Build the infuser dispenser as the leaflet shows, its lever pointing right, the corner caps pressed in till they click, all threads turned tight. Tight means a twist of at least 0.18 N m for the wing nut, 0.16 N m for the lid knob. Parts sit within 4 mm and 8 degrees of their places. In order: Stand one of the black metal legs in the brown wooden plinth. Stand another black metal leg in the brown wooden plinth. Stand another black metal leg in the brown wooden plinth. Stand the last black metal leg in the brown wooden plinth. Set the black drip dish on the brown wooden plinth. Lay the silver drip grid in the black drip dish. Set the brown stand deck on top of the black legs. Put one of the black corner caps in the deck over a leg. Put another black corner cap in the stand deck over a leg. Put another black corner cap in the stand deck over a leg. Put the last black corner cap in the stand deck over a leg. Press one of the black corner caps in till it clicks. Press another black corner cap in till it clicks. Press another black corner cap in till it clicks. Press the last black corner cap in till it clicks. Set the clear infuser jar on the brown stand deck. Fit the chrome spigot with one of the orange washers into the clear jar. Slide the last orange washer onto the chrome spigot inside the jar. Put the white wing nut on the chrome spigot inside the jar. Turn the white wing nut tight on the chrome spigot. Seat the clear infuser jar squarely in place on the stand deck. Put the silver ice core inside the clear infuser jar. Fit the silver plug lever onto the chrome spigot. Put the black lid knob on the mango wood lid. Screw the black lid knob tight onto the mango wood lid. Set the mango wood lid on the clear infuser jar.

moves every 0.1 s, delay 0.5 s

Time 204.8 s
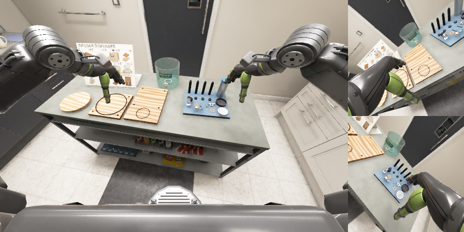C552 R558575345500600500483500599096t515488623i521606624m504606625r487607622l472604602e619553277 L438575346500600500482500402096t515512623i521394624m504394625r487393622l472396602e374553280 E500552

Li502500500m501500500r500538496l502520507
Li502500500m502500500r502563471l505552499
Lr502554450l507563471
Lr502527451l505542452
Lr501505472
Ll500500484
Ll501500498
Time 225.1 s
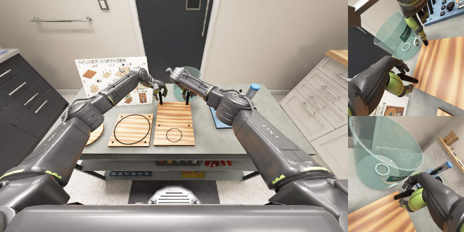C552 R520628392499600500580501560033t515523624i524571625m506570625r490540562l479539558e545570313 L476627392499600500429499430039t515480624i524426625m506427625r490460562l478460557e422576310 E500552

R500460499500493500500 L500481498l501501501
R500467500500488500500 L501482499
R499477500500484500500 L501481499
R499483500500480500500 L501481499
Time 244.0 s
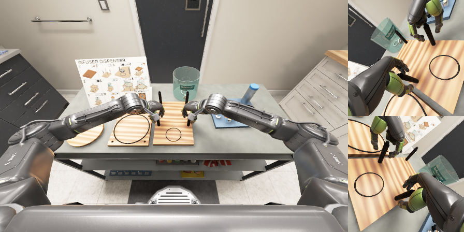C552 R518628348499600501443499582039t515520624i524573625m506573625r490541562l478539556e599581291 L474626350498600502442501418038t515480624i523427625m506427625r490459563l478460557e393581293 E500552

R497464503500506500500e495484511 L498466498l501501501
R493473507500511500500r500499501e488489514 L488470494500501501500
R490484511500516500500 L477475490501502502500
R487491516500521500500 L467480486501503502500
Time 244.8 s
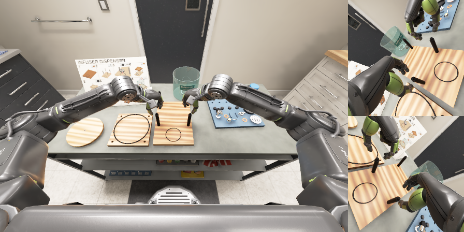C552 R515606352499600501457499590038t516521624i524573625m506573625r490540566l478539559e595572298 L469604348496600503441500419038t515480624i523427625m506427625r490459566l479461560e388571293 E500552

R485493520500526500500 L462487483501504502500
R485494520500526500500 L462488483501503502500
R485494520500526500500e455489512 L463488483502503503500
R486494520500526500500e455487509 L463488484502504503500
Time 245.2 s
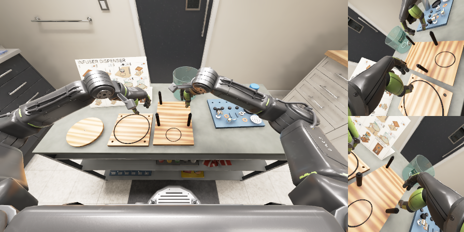C552 R510604359499600501488499599038t516521624i524573625m506573625r490540566l478539559e581572307 L455599342494600506437501422038t515480624i523427625m506427625r490459566l479461560e376565281 E500552

R487495519500526499500 L464488484501504502500
R489497515500522500500 L470489487501503502500
R492498511501516500500e470488501 L478492490501502501500
R497499507501508500500 L489495494500501501500
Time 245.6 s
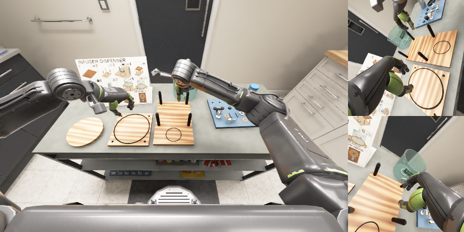C552 R502601370499600500532500595038t516521624i524573625m506573625r490540566l478539559e563568313 L436593335490599510433501426038t515480624i523427625m506427625r490459566l479461560e367558264 E500552

R500499502500503500500
hold
hold
hold
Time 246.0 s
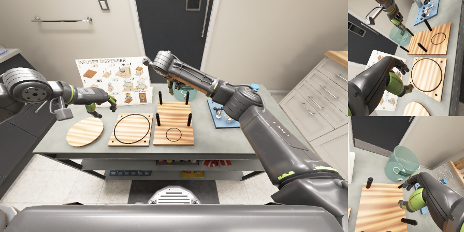C552 R498600377500600500560500580038t516521624i524573625m506573625r490540566l478539559e547564315 L423590330488599512429500429038t515480624i523427625m506427625r490459566l479461560e364552250 E500552

hold
hold
R502499499
hold
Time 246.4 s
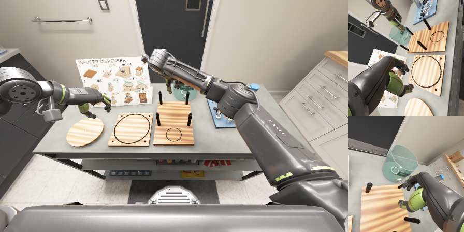C552 R497600378500600500562500578038t516521624i524573625m506573625r490540566l478539559e545563315 L422589330488599512429500430038t515480624i523427625m506427625r490459566l479461560e363552249 E500552

hold
hold
B500498500
B500492500
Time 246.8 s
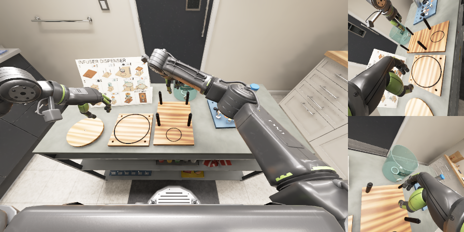C552 R497600378500600500562500578038t516521624i524573625m506573625r490540566l478539559e545563315 L422589330488599512429500430038t515480624i523427625m506427625r490459566l479461560e363552249 E500552

B500484500
B500475500
B501467500
B501459500
B501453500
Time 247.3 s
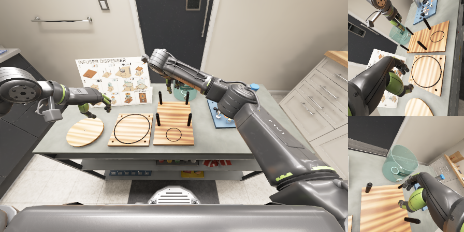C552 R497600378500600500562500578038t516521624i524573625m506573625r490540566l478539559e546563315 L422590330488599512429500430038t515480624i523427625m506427625r490459566l479461560e364552249 E500552

B500446500
B500441500
B501437500
B501433500
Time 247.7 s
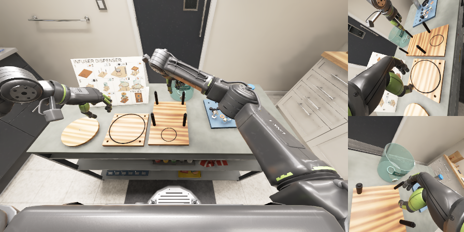C552 R498600378500600500562500578038t516521624i524573625m506573625r490540566l478539559e547563315 L423589330488599512429500430038t515480624i523427625m506427625r490459566l479461560e364552250 E500552

B501430500
B501429500
B501429500
B501429500
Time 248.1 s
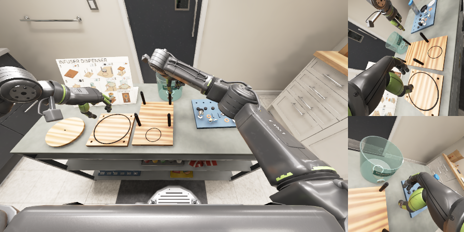C552 R498600378500600500562500578038t516521624i524573625m506573625r490540566l478539559e550563315 L422589330488599512429500430038t515480624i523427625m506427625r490459566l479461560e367552250 E500552

B501430500
B501432500
B501436500
B501441500
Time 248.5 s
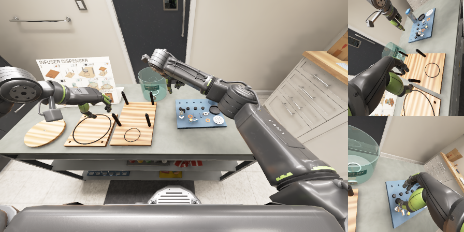C552 R497600378500600500562500578038t516521624i524573625m506573625r490540566l478539559e549563315 L422589330488599512429500430038t515480624i523427625m506427625r490459566l479461560e367552249 E500552

B500447500
B500454500
B500460500
B501467500
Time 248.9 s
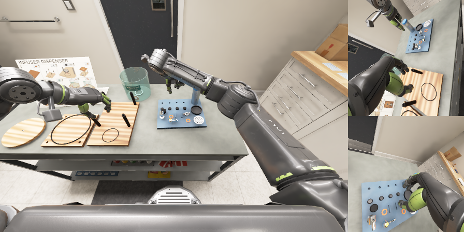C552 R497600378500600500562500578038t516521624i524573625m506573625r490540566l478539559e548563315 L422589330488599512429500430038t515480624i523427625m506427625r490459566l479461560e366552249 E500552

B501475500
B500484500
B500492500
hold
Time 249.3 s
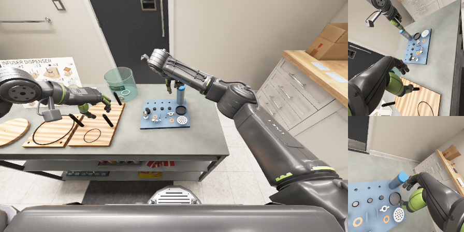C552 R497600378499600500562500578038t516521624i524573625m506573625r490540566l478539559e546563315 L421589330488599512429500430038t515480624i523427625m506427625r490459566l479461560e364552249 E500552

L498499498
hold
hold
hold
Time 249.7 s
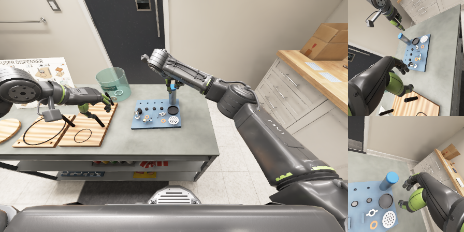C552 R497600378499600500562501578038t516521624i524573625m506573625r490540566l478539559e544563315 L421589330488599512429499430038t515480624i523427625m506427625r490459566l479461560e362552249 E500552

hold
hold
hold
R499519499t499497500i500503500m500503500e499504499
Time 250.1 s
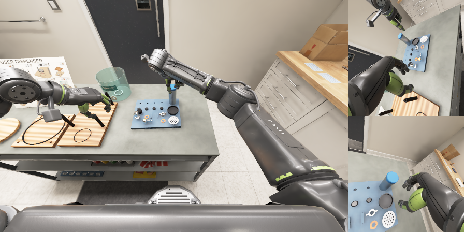C552 R497600378500600500562500578038t516521624i524573625m506573625r490540566l478539559e546563315 L422590330488599512429500429038t515480624i523427625m506427625r490459566l479461560e364552249 E500552

R499539500t499485500i500514500m500515500e498511498
R500548500t500475500i500524500m500525500e497515497
R499546500t500479500m500521500e495514496
R498546500i500512500e491516495 L502498499
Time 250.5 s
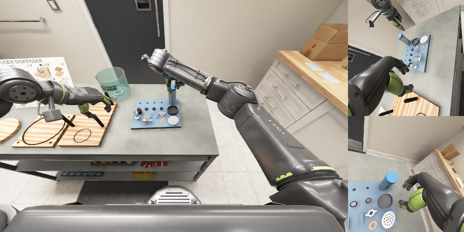C552 R497600378500600500562500578038t516521624i524573625m506573625r490540566l478539559e545563315 L422589330488599512429500430038t515480624i523427625m506427625r490459566l479461560e363552249 E500552

R498543499e490518494
R500527499
R501509499501499500500
hold
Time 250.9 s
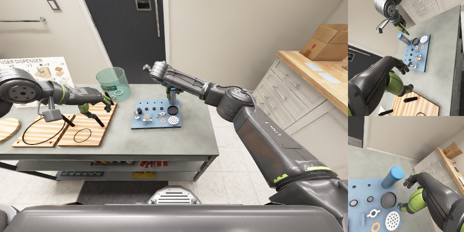C552 R497616378500600500562500578074t515503625i524592626m507592625r490540566l478539559e544568314 L422589330488599512429500430038t515480624i523427625m506427625r490459566l479461560e363552249 E500552

R501498499500500500500
hold
R501498499
R501500498
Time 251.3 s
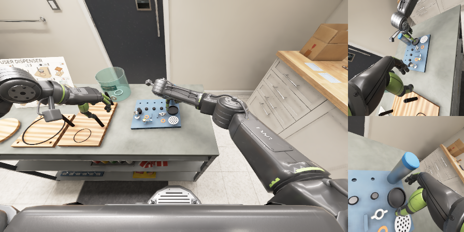C552 R496631378500600500562500578088t515495625i524599626m507598625r490540566l478539559e542573312 L422589330488599512429500430038t515480624i523427625m506427625r490459566l479461560e363552249 E500552

R501508498
R501517499
R501519499
R501517499
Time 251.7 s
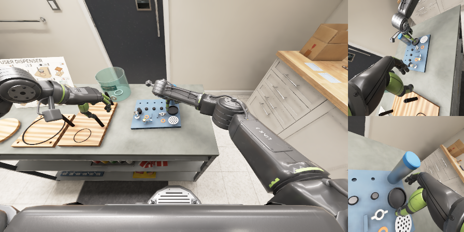C552 R496631378500600500562500579088t515495625i524599626m507598625r490540566l478539559e542573312 L422589330488599512429500430038t515480624i523427625m506427625r490459566l479461560e363552249 E500552

R501513499
R501511498
hold
R501501499
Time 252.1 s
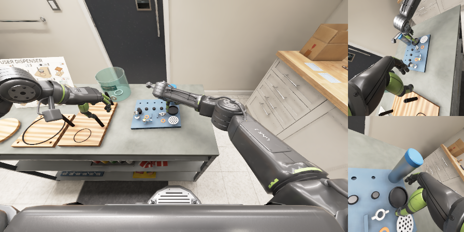C552 R496636378500600500562500579088t515495625i524599626m507598625r490540566l478539559e540576311 L422589330488599512429500430038t515480624i523427625m506427625r490459566l479461560e363552250 E500552

hold
hold
Rt500504500i500496500m500495500
hold
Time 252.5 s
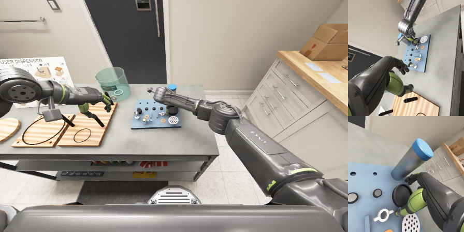C552 R496642378500600500562500579088t515495625i524599626m507598625r490540566l478539559e539578310 L422589330488599512429500430038t515480624i523427625m506427625r490459566l479461560e363552249 E500552

Rt500504500i500496500m500495501
Rt500503500i500497500m500495501
Rt500504500i500496500m500495500
hold
Rt500503500i500497500m500495500
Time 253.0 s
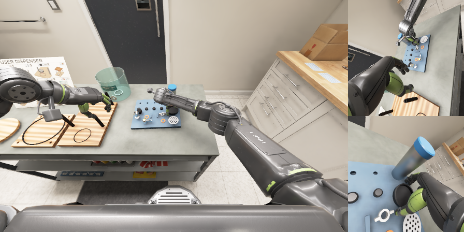C552 R496642378500600500562500579081t515499625i524595626m506595625r490540566l478539559e539578310 L422589330488599512429500430038t515480624i523427625m506427625r490459566l479461560e363552250 E500552

Rt500503500i500497500m500495500
Rt500499500i500496500m500500499
Rm500501500
Ri500496500
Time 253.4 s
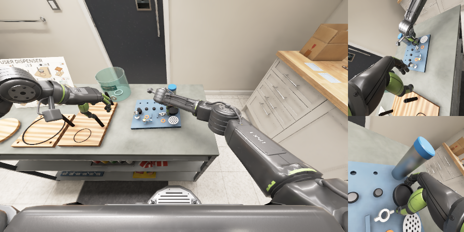C552 R496642378500600500562500579072t515503625i524590626m506588626r490540566l478539559e539578310 L422589330488599512429500430038t515480624i523427625m506427625r490459566l479461560e363552249 E500552

Rt500499500
Rt500502500i500501500m500498500
Rt500508501i500499500m500496500r500501498l501500499
Rt500510501r500500497l501500497
Ri499497500m500496499r500500497
Rt500507500i499496500r500500497
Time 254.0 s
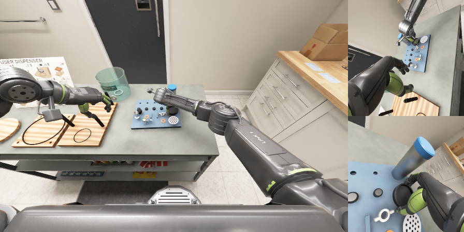C552 R496642378500600500562500579072t515501625i524586626m506589626r490540566l478539559e539578310 L422589330488599512429500430038t515480624i523427625m506427625r490459566l479461560e363552250 E500552

Rm500495499r500500497l501500498
R501498499r500500497l501501498 L502500499
R501494499m500496500r500500497l500500498 L509503502
R502489498r500501497l500500498 L517508505499499499500
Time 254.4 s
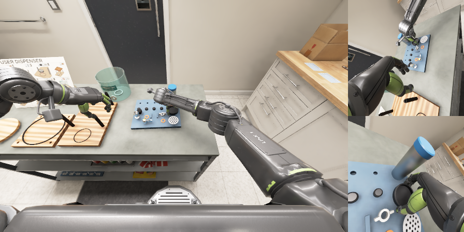C552 R496642378500600500562500579069t515504625i524587626m506588626r490540564l479539557e539578310 L422589330488599512429500430038t515480624i523427625m506427625r490459566l479461560e363552250 E500552

R506480496500498500500 L526513509
R512472493500494500500r500501498l500501498 L532516512499499499500
R523471485500488499500e546487507 L535518512499498498500
R534474477500483497500 L535518511499498498500
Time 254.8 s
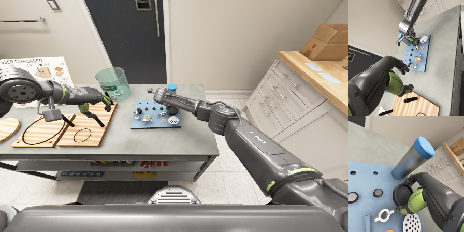C552 R496641378500600500562500579069t515503625i523587626m506587625r490540560l479540555e539578310 L423590330488599512429500429038t515480624i523427625m506427625r490459566l479461560e363553251 E500552

R540475473500479497500r500501498l500501499 L534517511499498499500
R540475472500478497500 L534518512499498499500
R540475472500478497500 L534518512499498498500
R540476472499478497500r499502499l500501499e558483481 L534518512499499498500
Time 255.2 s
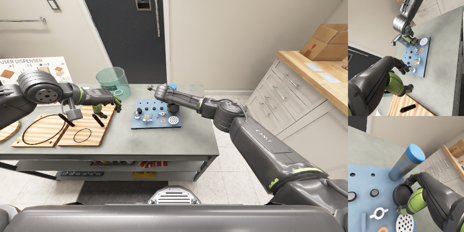C552 R499633376500600500557499582069t515503625i523587626m506587625r490541558l479540553e552574312 L434596334490599510430500428038t515480624i523427625m506427625r490459566l479461560e367559263 E500552

R540475472499478497500e557480476 L533518513499499498500
R540476472499478497500e554481471 L534518512499498498500
R540476473500478497500e553481465 L534518512499498498500
R540475473500478497500 L534518512499498499500
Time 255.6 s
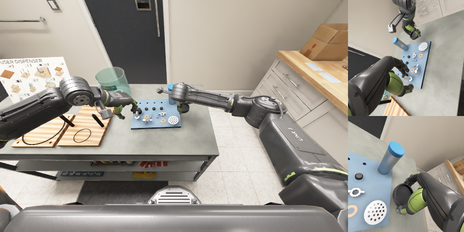C552 R515623365505600502530497595069t515503625i523587626m506587625r490542556l478541552e579569308 L448604339492599507432499426038t515480624i523427625m506427625r490459566l479461560e374567277 E500552

R540474472500478497500 L534518513499498498500e528513522
R539475473500478497500 L534518512e528512520
R539476473500478497500 L533518513499499498500e529513518
R539476473499478497500 L533519512499498498500e531514516
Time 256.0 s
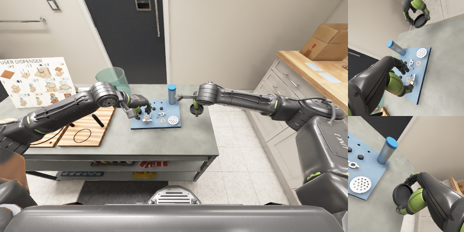C552 R531613354508600504498496600069t515503625i523587626m506587625r490543555l478542551e602561296 L462613345495600504434500425038t515480624i523427625m506427625r490459566l479461560e384574287 E500552

R540474473499478497500 L533518513499498498500
R538475473500478497500 L532518512499498498500
R532479477500481498500 L527515510
R524484483500486498500 L520511507500499499500
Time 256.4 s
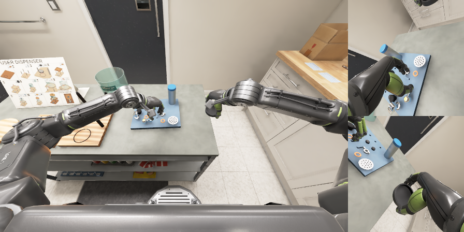C552 R548602342511599508465497594069t515503625i523587626m506587625r490543555l478542551e620554275 L477621351496600502436499423038t515480624i523427625m506427625r490459566l479461560e396580296 E500552

R513491491500492498500 L510506504
R503496496
L499499500
hold
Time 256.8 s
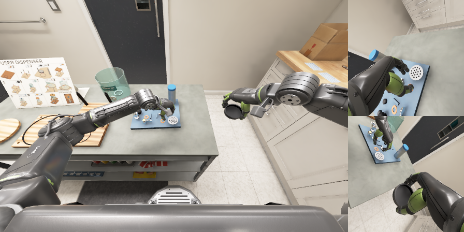C552 R564592331512599512438498578069t515503625i523587626m506587625r490543555l478542551e628550252 L491630356499600499438499421038t515480624i523427625m506427625r490459566l479461560e409585302 E500552

hold
R500499499
hold
R499500500
